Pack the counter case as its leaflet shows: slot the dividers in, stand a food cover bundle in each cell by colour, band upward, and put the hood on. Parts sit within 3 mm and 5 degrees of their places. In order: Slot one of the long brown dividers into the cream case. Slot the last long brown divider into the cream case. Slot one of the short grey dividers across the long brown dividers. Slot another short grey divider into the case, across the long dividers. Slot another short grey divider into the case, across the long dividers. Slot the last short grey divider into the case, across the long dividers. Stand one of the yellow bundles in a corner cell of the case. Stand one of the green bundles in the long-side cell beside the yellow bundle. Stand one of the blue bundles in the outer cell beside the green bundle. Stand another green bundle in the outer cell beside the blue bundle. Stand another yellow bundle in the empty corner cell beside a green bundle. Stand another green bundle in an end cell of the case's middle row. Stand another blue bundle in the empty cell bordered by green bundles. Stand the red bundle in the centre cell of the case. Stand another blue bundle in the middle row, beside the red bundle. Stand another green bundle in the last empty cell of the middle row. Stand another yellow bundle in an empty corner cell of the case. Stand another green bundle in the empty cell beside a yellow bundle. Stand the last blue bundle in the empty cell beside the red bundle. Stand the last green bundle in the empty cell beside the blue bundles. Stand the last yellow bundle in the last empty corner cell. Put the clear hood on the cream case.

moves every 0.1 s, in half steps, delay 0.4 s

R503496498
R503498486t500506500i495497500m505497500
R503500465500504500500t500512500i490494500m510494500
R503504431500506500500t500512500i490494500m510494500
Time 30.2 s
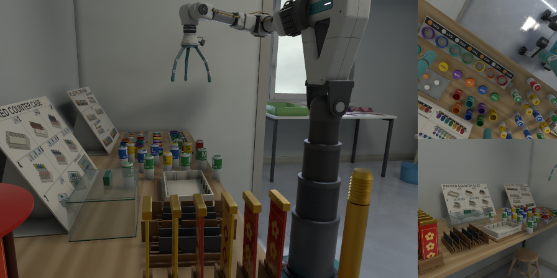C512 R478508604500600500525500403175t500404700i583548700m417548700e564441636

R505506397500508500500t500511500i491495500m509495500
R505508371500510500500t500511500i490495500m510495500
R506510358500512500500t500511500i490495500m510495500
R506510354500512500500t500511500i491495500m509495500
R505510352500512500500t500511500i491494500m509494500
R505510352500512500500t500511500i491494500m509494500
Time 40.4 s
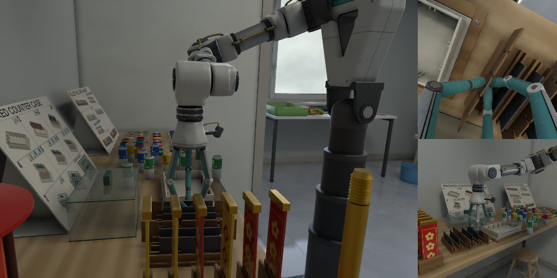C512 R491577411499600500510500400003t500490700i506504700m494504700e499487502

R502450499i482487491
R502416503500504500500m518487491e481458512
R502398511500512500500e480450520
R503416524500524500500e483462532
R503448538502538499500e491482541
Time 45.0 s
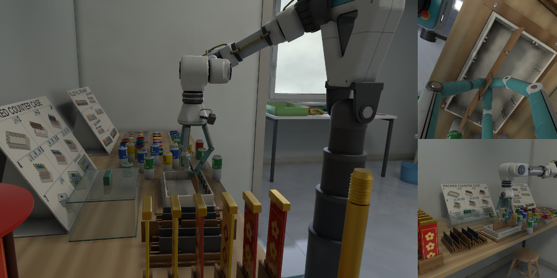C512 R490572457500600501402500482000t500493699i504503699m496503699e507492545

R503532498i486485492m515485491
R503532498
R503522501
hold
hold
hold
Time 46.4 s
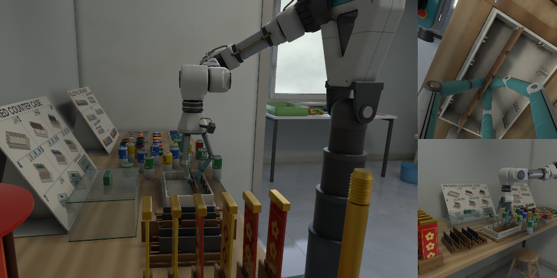C512 R490578457500600501402500482002t500491699i505504699m495504699e507493545

R503492498t500497500
R502484499
R502466499
R502448496500498500500
R503436482500490500500
R502436463500478500500
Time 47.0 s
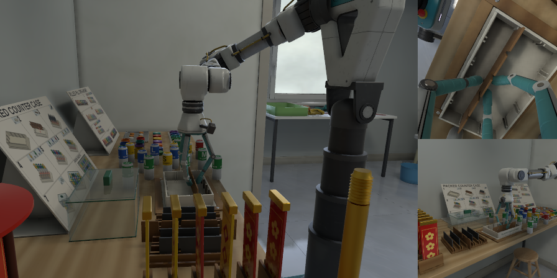C512 R490578457500600501402500482017t500484699i513507699m487507699e507493545

R504452443500466500500
R504472429500458500500
R506488420500452500500
R506496417500450500500
R506498417500448500500e478488424
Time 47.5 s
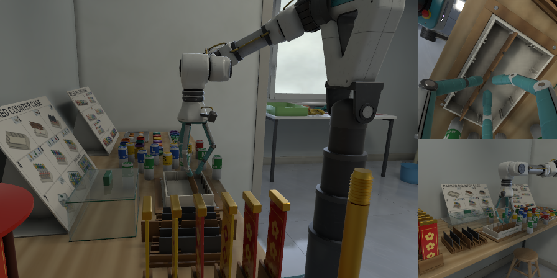C512 R490569455500600501403500478018t500485699i513508699m487508699e505490544

R505498416500450500500
R504498417500450500500
R505498416500450500500
R506498417499450498500
R506496417500448500500
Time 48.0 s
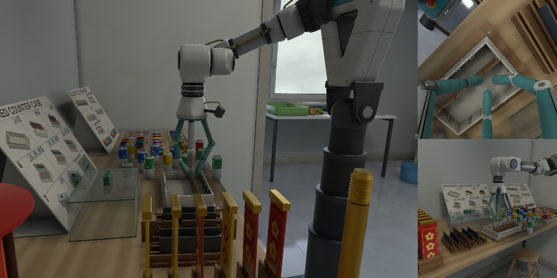C512 R491566440500600501414500448018t500485699i513508699m487508699e501489530

R505496419500448500500
R506498417498448501500
R506498417498450501500
R506498417498450501500
R506496417500450500500
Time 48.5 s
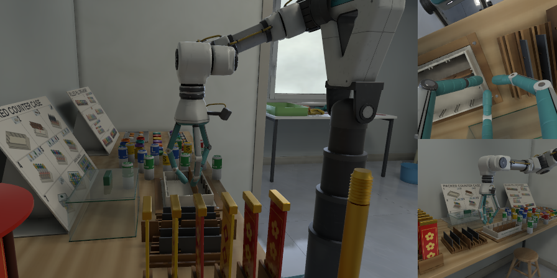C512 R492566424500600501437501422018t500485699i513508699m487508699e498486514

R505498416500450500500e507480422
R505498416500450500500
R505498419498450501500
R505498426498454501500
R506500435498460501500
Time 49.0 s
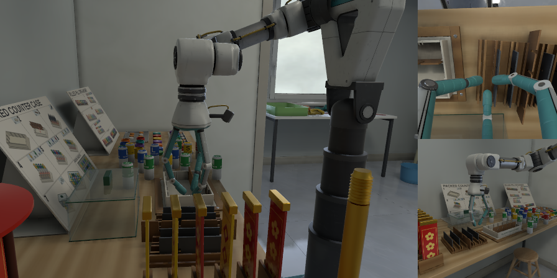C512 R492566407500600501468501405018t500485699i513508699m487508699e498484498

R504508450500470500500
R502516466500480500500
R503516482500488500500
hold
hold
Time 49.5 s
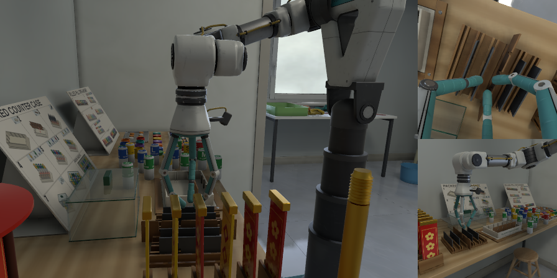C512 R493566392500600501500501400018t500485699i513508699m487508699e501481482

hold
hold
R502510499
R502524499
R503534498
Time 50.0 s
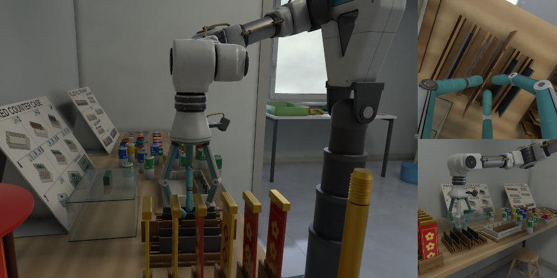C512 R493568388500600501510501400018t500485699i513508699m487508699e503482478

R503538498
R503534498
R502528499
R502518499
hold
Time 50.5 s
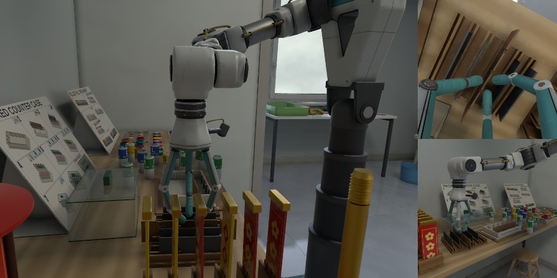C512 R493572388500600501510501400018t500485699i513508699m487508699e503483477

hold
hold
hold
Rt500504500i496498500m503498500
hold
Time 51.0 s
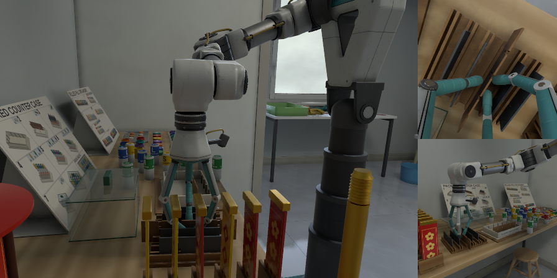C512 R493577388500600501510501400018t500485699i513508699m487508699e505486477

Rt500504500m503498500
Rt500504500i496498500m503498500
Rt500504500m503498500
Rt500504500i497498500m503498500
Rt500499500i496497500m504498500
Rt500499500m499500500
Ri496497500
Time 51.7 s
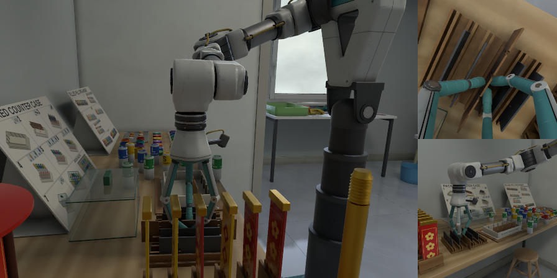C512 R493577388500600501510501400008t500490699i509505699m490505699e505486477

Rt500505498i496497498m504498498
Rt500511496i489493494m513493495
Rt500517493i482489490m520489491
R502486499t500517494i481488490m519488491
R502464499t500516494
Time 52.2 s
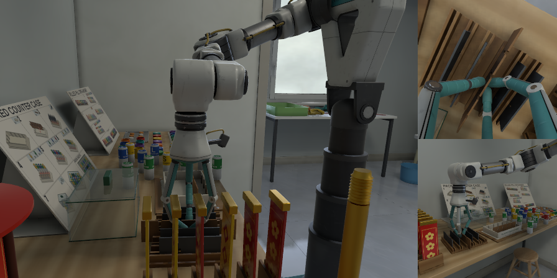C512 R493577388500600501510501400005t500490700i505503700m491505699e505486477

R502432503500502500500e480464510
R501402509500506500500
R497402525500518500500
R492432548500532500500
R491466568500544500500
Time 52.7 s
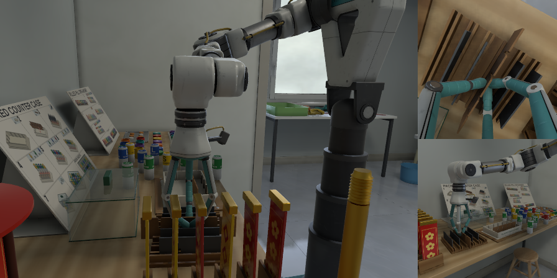C512 R493574388500600501510501400000t500493699i504503699m495503698e505485477

R489488579500550500500
R486496582500552500500
R486498582500552500500
R486498582502552499500e490508580
R488498581502552499500e491504579
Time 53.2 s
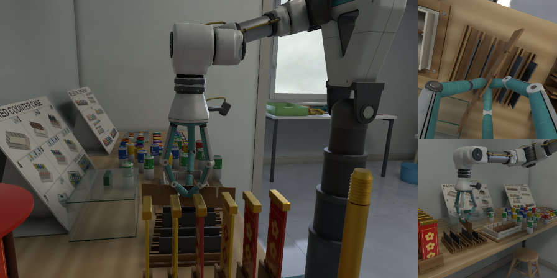C512 R492561395500600500492500400000t500493699i504503699m495503698e499479485

R486498582502554499500
R488498581502554499500
R486498582501554502500
R488498581501552502500
R486498582501552502500
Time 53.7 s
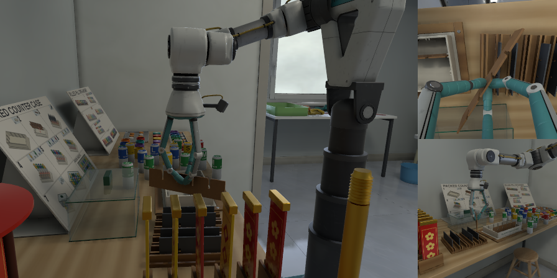C512 R488560412500600500458500409000t500493699i504503699m495503698e496481502

R488498581502552499500
R487498584502552499500
R486498582500552500500
R486498582500552500500e516500580
R488500581500554500500e517498579
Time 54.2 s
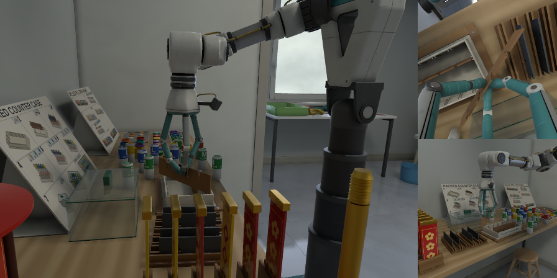C512 R485560428499600500428500431000t500493699i504503699m495503698e497483518

R489506579500552500500
R489518571500548500500
R492530558500538500500
R496540538503524501500
R499536520
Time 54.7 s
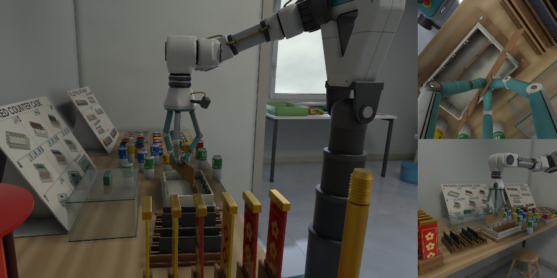C512 R482561445500600500408500461000t500493699i504503699m495503698e499484533

R502524506501504502500
hold
hold
hold
hold
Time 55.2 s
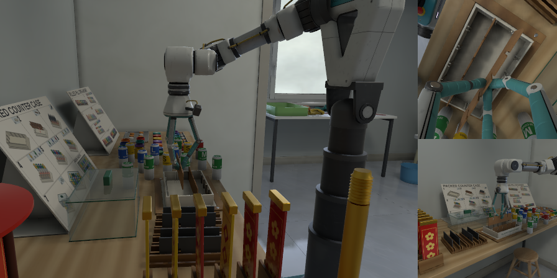C512 R481567455500600501402500481000t500493699i504503699m495503698e503487542

R502502499499500498500
R501508497
R501512497501500497500
R501512497501500497500
R501512497
R502510499
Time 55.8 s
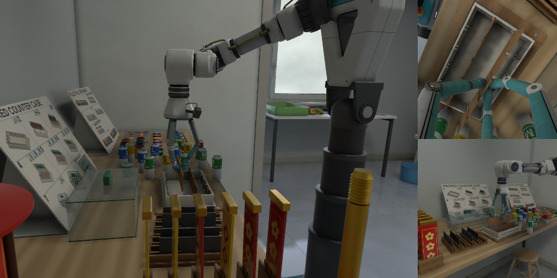C512 R481568455500600500402500481000t500493699i504503699m495503698e504488543

R503510498
hold
R503504498
R502500499
hold
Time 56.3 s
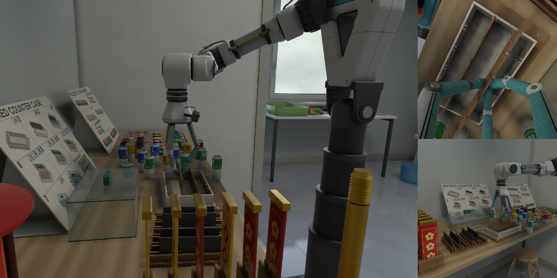C512 R480571455501600500402501481000t500493699i504503699m495503698e504489542

hold
R502510499
R502522499
R502532499
R502532499
R503522501
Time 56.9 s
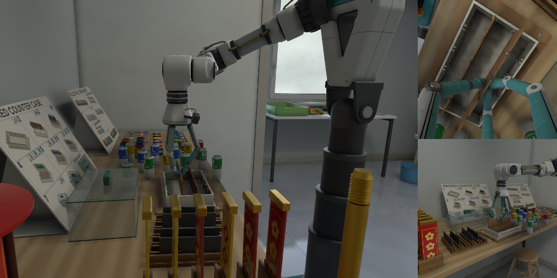C512 R481572454501600500402501481000t500493699i504503699m495503698e504489542

hold
hold
R502500499
hold
hold
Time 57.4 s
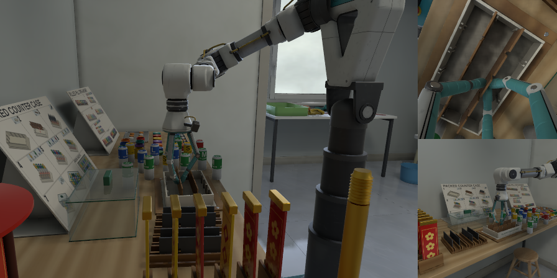C512 R480577455501600500402501481000t500493699i504503699m495503698e505492541

Rt500508497i491494496m509494496
R503500498t500499500i500500501m500500501
Ri501500500m499500500
Rt500499500i501501500m499501500
Rt500499500i502501499m498501499
Rt500498500i502501500
R502498499t500494500i508503500m495502500
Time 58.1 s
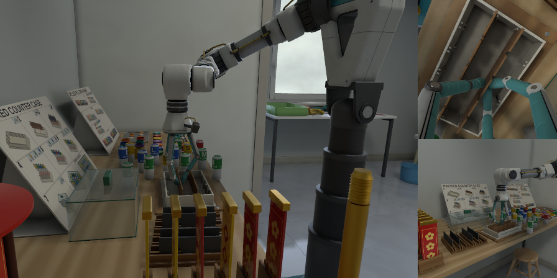C512 R480578455501600500402501481001t500492699i504504699m495504698e505492541

R502496499t500495500m495502501
R502492499
R502482499m498501501
R502466499t500500501m498501501
R502448496500498500500e489472509
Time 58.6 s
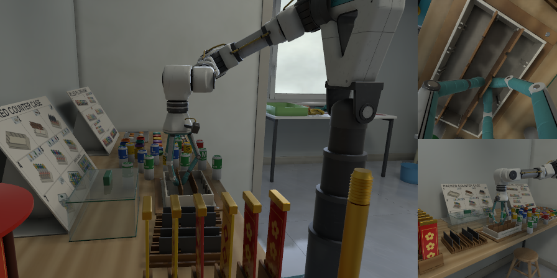C512 R481578454501600500402501481008t500488699i508506699m492505698e505492541

R506432487500490500500
R509426473500478500500
R511442457500466500500
R513464446500456500500
R514484441500452500500
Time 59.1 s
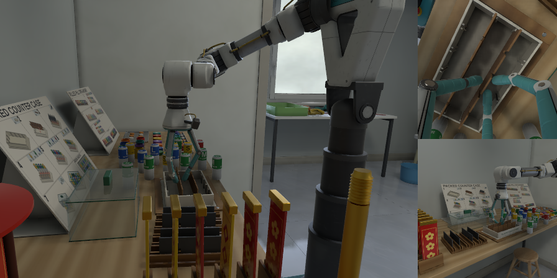C512 R481574454501600500402501481018t500484700i513508699m487508700e505490542

R515494438500450500500
R515496438500450500500
R516498440500450500500
R515498438498450501500
R515498438498450501500
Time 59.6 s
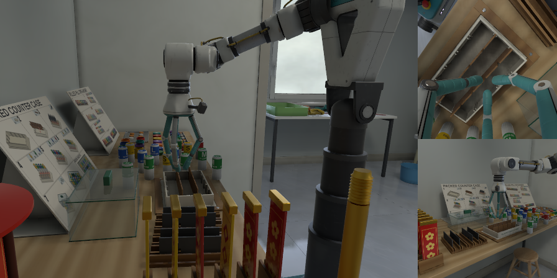C512 R482564447501600500408501460018t500485700i513508699m487508700e501486536

R515498438498450501500
R516498440500450500500e489488445
R516498440501450502500
R515496438501450502500
R516498440501450502500
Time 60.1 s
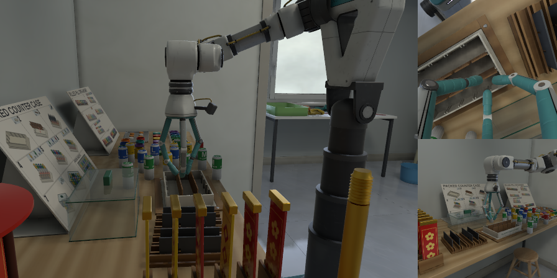C512 R485564435501600500427501431018t500485700i513508699m487508700e498485525

R515498438498450501500
R515498438498450501500
R515498438498450501500
R516498440500452500500
R516498440500452500500
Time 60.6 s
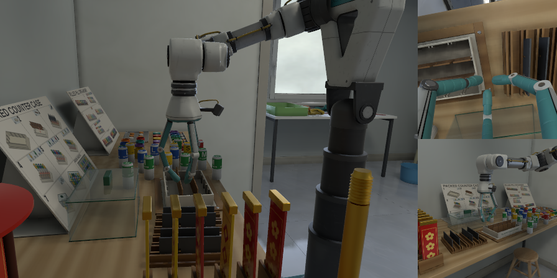C512 R487564423500600501455501411018t500485700i513508699m487508700e496483513

R514500444500456500500
R514502451500460500500
R510508463500468500500
R509512473500478500500
R505510485499486503500
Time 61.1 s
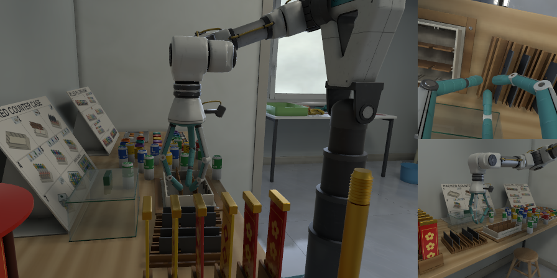C512 R490564411500600500487500401018t500485700i513508699m487508700e496482502

R503506491
hold
R503498498500500500500
hold
hold
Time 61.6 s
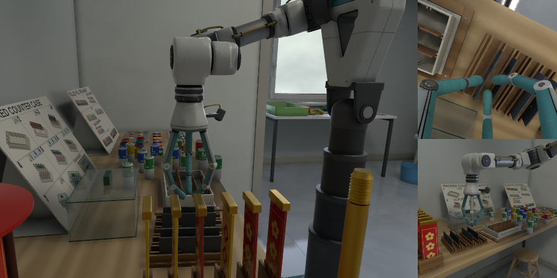C512 R492566404500600501509501400018t500485700i513508699m487508700e498481494

R502498499
R502506499
R502518499e502502499
R502528499
R502536499
R502536499
R504532500
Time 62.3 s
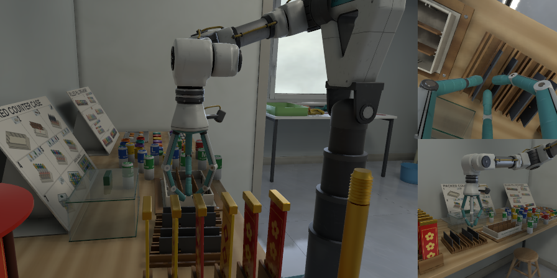C512 R492567403500600500510500400018t500485700i513508699m487508700e498482494

R503522501
R502512499
hold
hold
hold
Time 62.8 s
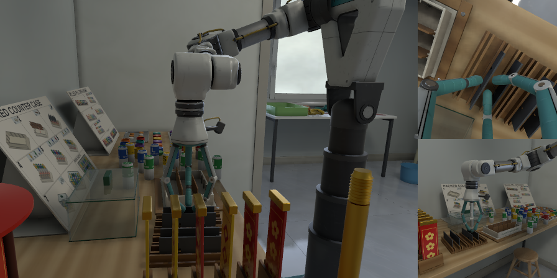C512 R492574404500600501510501400018t500485700i513508699m487508700e499484493

Rt500504500i498499501m503498500
Rt500506500i497498501m505497500
Rt500506500i496498500
Rt500506500i495497500m505497500
Rt500506500i495497500m505497500
Rt500501500i495497500m501499500
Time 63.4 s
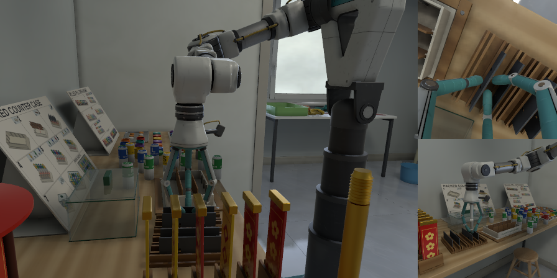C512 R491575404500600500510500400017t500485700i513508699m487508700e499485493

Rt500500499i494496499
Rt500507497i495496497m506496497
Rt500514495i490493495m514491494
Rt500520492i484489491m520487490
R504496500t500520492i481487490m520486490
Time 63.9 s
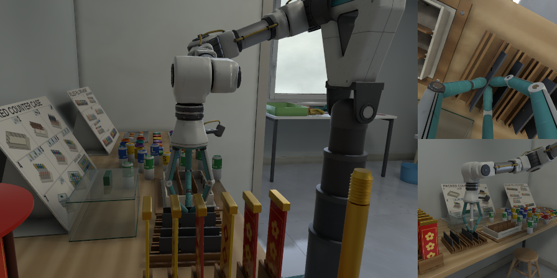C512 R491575404500600500510500400004t500492701i507505701m493505701e499485493

R503478498i482486490
R503456501t500518493m518485490
R500424504i483486491
R499406517
R496422553500498500500
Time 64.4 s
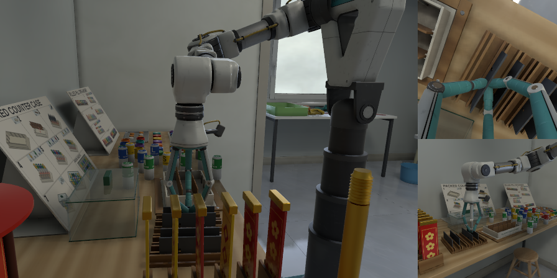C512 R491575404500600500510500400000t500494699i504504699m496504699e499485493

R490452592i481487490m520487490e478470592
R488480622502496499500
R484492634502494499500
R486496637502494499500
R486498637500494500500
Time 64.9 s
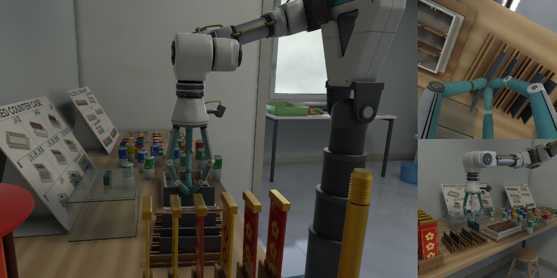C512 R491562406499600500510500400000t500494699i504504699m496504699e496479497

R488498636500494500500
R486498635502494499500
R486498635502494499500e527478623
R487500632e533476622
R488500622502496499500
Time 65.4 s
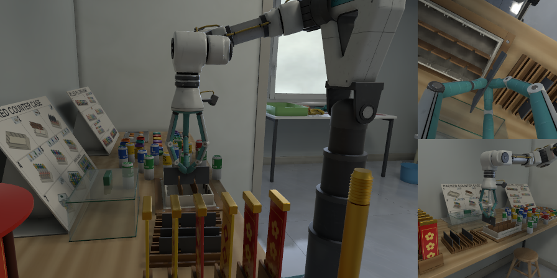C512 R488560432500600500513500401000t500494699i504504699m496504699e495476522

R490502606500496500500
R491506579502496499500
R495510555
R498508530
hold
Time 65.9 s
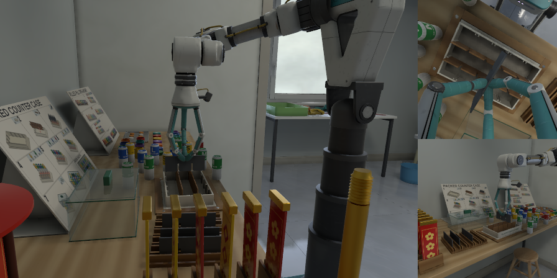C512 R485560458500600500517500401000t500494699i504504699m496504699e500473547

hold
hold
hold
R502510499501500502500
R501522497500502504500
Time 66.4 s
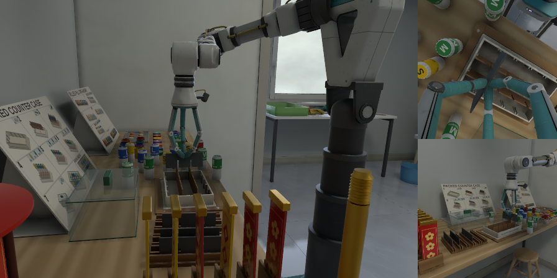C512 R483562470500600500519500402000t500494699i504504699m496504699e504472557

R502532499
R502530499
R502520499
hold
hold
hold
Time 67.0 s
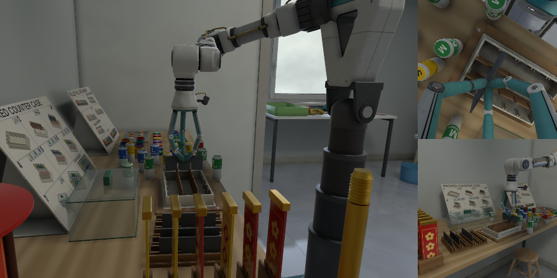C512 R483565470499600501518501402000t500494699i504504699m496504699e505473556

hold
R502500499m520485490
R502502499499500503500
R503504498
R504506500
R504506500
R502508499
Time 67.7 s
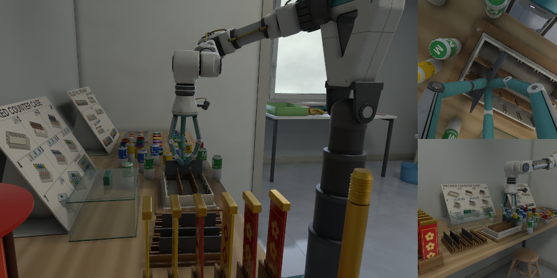C512 R483567470499600501518501402000t500494699i504504699m496504699e505475556

R502506499
hold
hold
hold
hold
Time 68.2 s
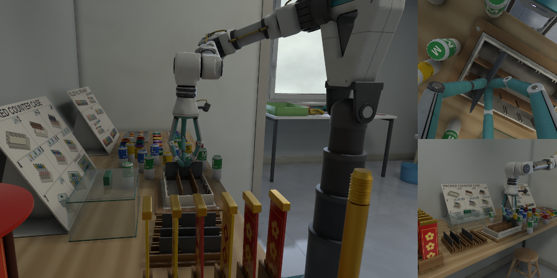C512 R483569470498600500518501402000t500494699i504504699m496504699e505476556

hold
R502498496
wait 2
R502498496500498500500
R503500498m520487490
R503500501
R503500501500500500500
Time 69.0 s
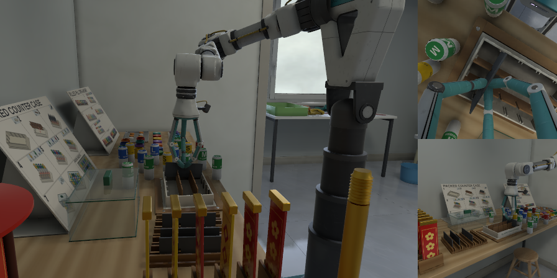C512 R483570470497600500518501402000t500494699i504504699m496504699e505476556

hold
hold
hold
R501498497
R502498496
